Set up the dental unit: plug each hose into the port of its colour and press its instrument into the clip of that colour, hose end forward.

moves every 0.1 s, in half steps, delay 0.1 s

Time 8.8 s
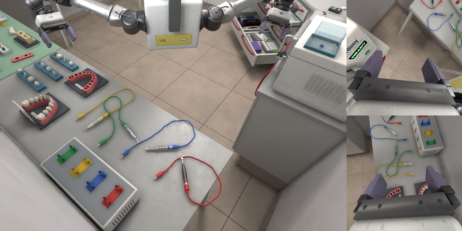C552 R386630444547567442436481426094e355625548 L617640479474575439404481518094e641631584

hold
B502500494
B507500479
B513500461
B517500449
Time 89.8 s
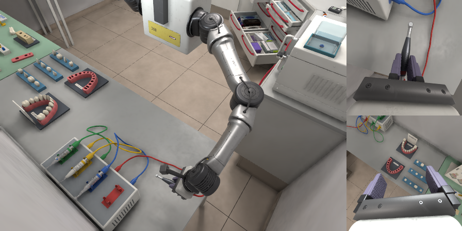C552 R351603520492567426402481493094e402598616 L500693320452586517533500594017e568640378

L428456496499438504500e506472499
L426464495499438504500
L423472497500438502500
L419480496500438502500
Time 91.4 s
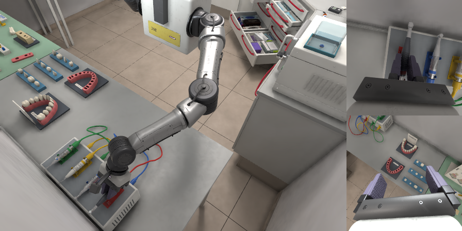C552 R351603520492567426402481493094e402598616 L446688308468584457420500560017e527636376

hold
hold
hold
L498498498
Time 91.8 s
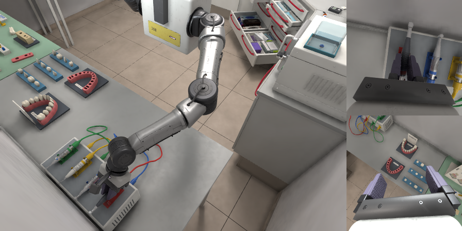C552 R351603520492567426402481493094e402598616 L447688308467584457420500560017e527636376

hold
L498498500
hold
hold
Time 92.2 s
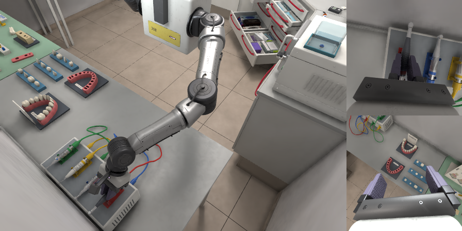C552 R351603520492567426402481493094e402598616 L446688308467584457420500560017e527636376

hold
L500510500
L500520500
L500526502
L500524502
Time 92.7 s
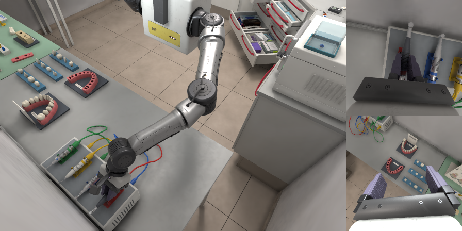C552 R351603520492567426402481493094e402598616 L446690308467584457420500560017e526637376

L502532502
L503540505
L503538507
L505540509
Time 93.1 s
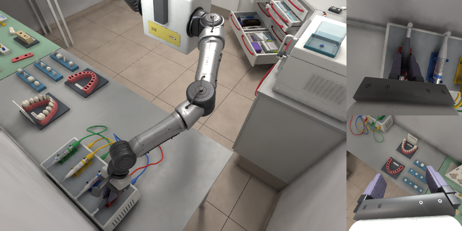C552 R351603520492566426402481493094e402598616 L446694308467584457420500560018e526639376

L505542509
hold
hold
L503524505e493502503
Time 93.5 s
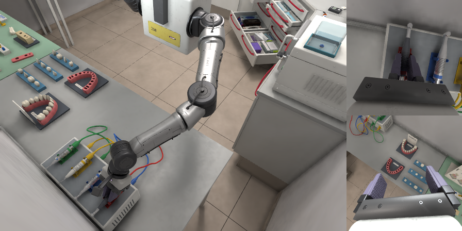C552 R351603520492566426402481493094e402598616 L446694308467583456420500560017e527640376

L500506502
L500502500
L498500500500500498517
hold
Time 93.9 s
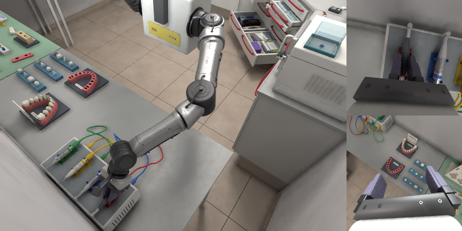C552 R351603520492567426402481493094e402598616 L446694308467584456420500560017e526639376

hold
hold
hold
hold
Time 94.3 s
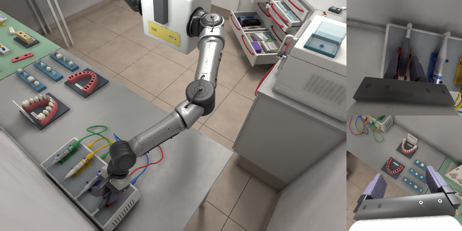C552 R351603520492567426402481493094e402598616 L446693308467584456420500560034e525639376

hold
hold
L500498500
hold
hold
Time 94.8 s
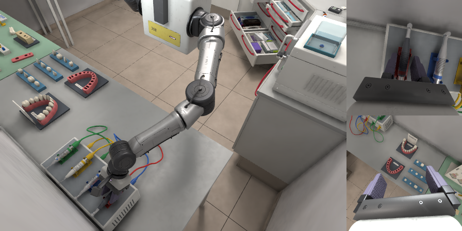C552 R351603520492567426402481493094e402598616 L446693308468584456420500560034e525638376

L510470512
L520440526
L534424540
L543430554
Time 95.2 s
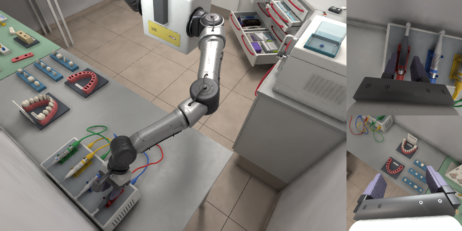C552 R351603520492566426402481493094e402598616 L449685312468584456420501560034e534633374

L550436565
L553442568
L548452563
L540460552
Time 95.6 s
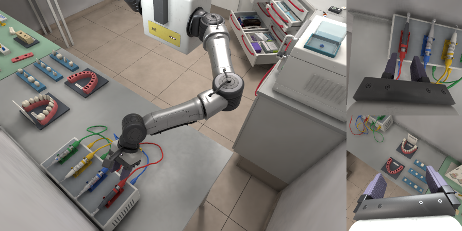C552 R351603520492566426402481493094e402598616 L459672325468584456420501560034e552626374

L521476530
hold
hold
hold
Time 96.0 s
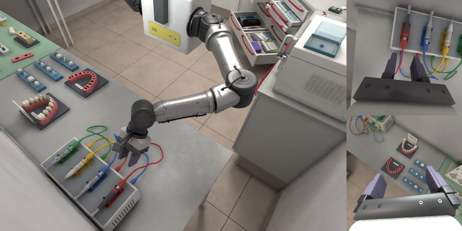C552 R351603520492566426402481493094e402598616 L463668330468584456420501560034e556625375

hold
hold
hold
hold
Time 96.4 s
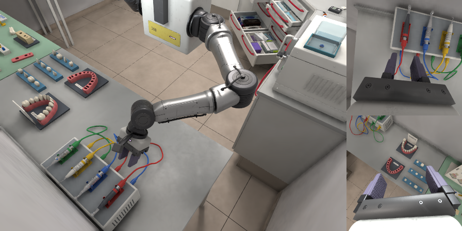C552 R351603520492567426402481493094e402598616 L463668330468584456420500560034e556625375

hold
hold
hold
hold
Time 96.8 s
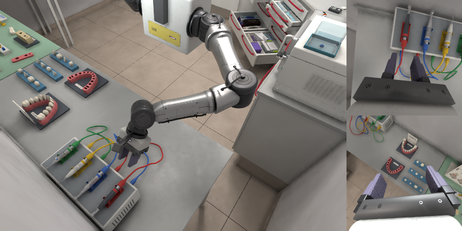C552 R351603520492567426402481493094e402598616 L463668330468584456420500560034e556625375

done
